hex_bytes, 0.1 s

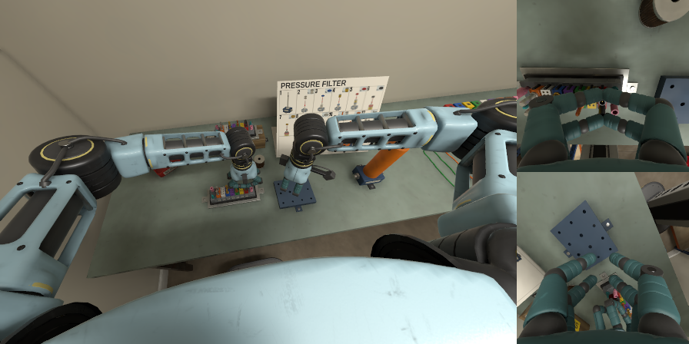R 108 487 254, 0 100 0, -41 0 -91, 17, tips 19 -17 131, 19 16 131, -19 17 131, -19 -17 131. L -48 561 294, 0 100 0, 98 0 17, 0, tips 19 6 109, 19 -7 109, -19 -6 106, -19 7 108. Base. Head -11 58. Camera 624, 0 85 52, 100 0 0

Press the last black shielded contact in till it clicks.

800800800800800800D9A800800800800800800800800800800800800800800800800800800FEA800800800800800800800800800800800800800800800800800
